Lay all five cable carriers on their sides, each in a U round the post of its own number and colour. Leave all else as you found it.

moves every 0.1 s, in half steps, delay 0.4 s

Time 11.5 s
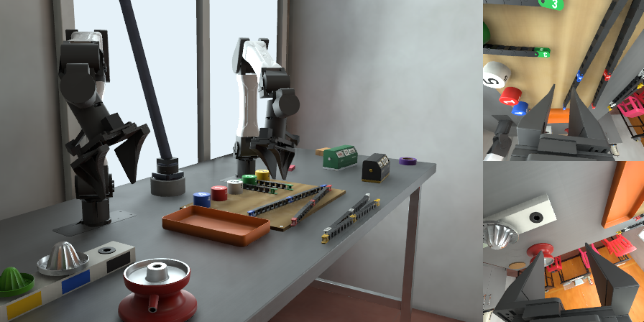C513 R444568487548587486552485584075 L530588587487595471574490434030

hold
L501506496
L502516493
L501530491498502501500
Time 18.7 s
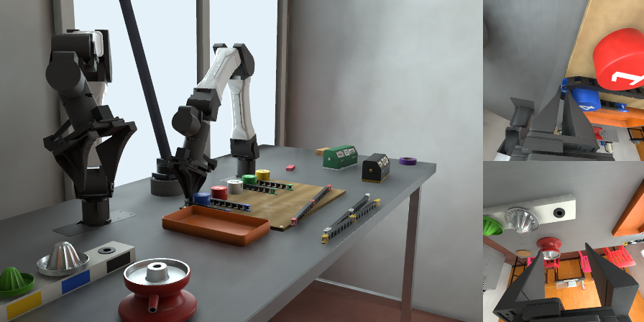C513 R437565483542588479545500589075 L470599575478591466583499445013

L501492497
L501478497
L501458497
L506442498
L524438497497498499500
L547444496499498496506
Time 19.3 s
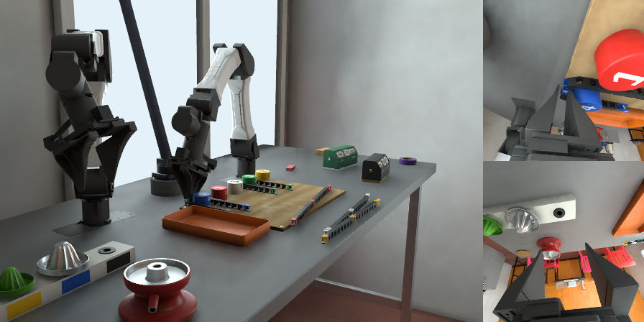C513 R437565483542588479545500589075 L470599575478591466583499444016

L580462496499496496500
L605478495498494494504
L620490494496494495500
L624496495499494496504
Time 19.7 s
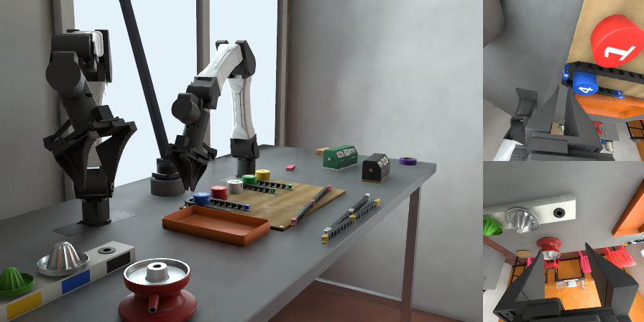C513 R437565483542588479545500589075 L471590575478591465583499445016

L626500495499494496500
L624500495499494496500
L625500497498494494500
L625502497498494494500
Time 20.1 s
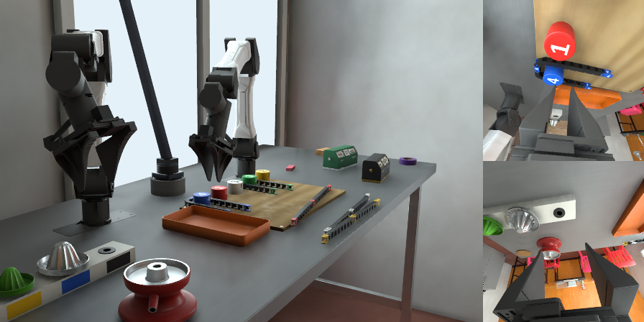C513 R437565483542588479545500589075 L489585573482591463585495448026

L624508495499496496500
L624512493499496496500
L622514494499494496500
L612514497499494496500
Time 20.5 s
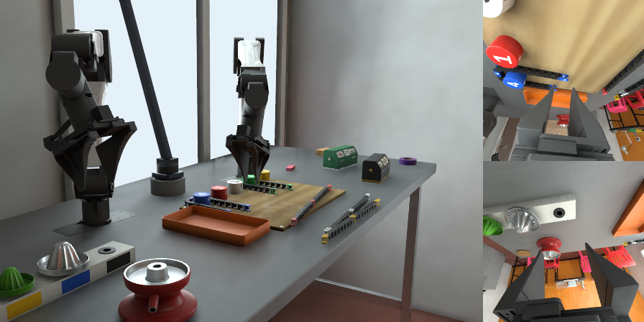C513 R437565483542588479545500589075 L513585572487591461587492452030

L587512498499496496500
L561510500
L532506501
hold
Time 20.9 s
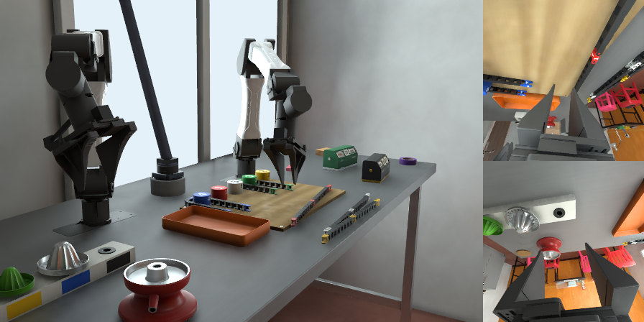C513 R437565483542588479545500589075 L536587571491591460589489455030

hold
L499500498
hold
L498508501
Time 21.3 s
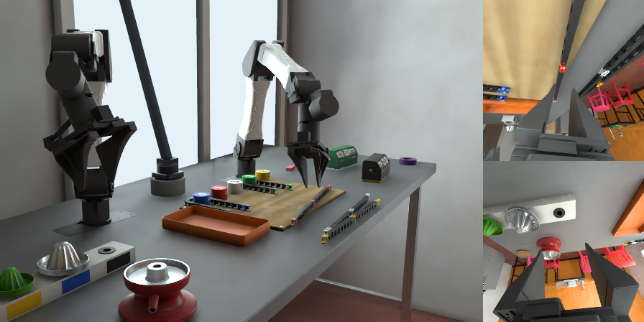C513 R437565483542588479545500589075 L549589571494591460589487457030

L498518501
L498534501
L500542500
L498544501
L498540501
L498530501
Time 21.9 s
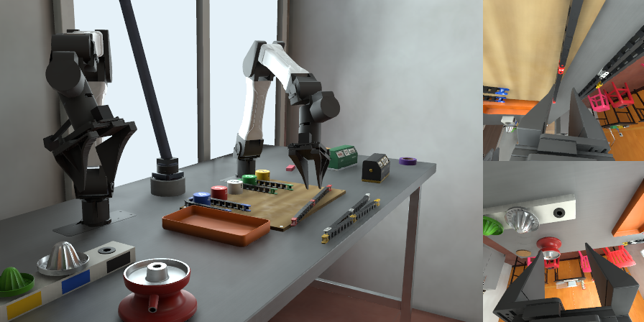C513 R437565483542588479545500589075 L549590571494591460589487457030

L496520501
L498510501
hold
hold
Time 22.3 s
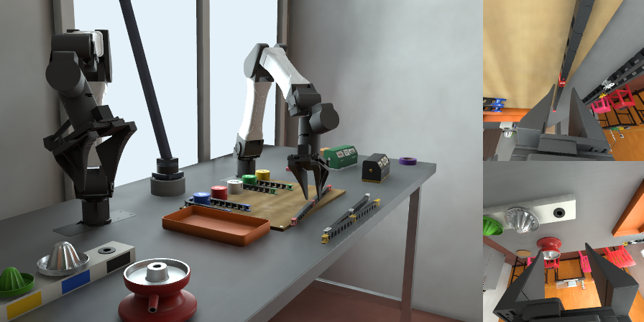C513 R437565483542588479545500589075 L549598571494591460589487457030

L499502498498500501470
hold
hold
hold
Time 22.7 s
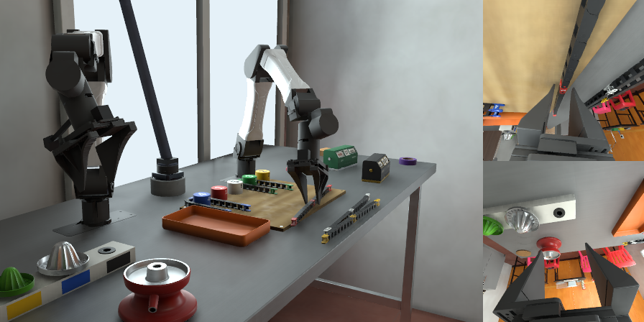C513 R437565483542588479545500589075 L549600572494591460589487457030

hold
hold
L499494498501500502500
L499486498501500504500
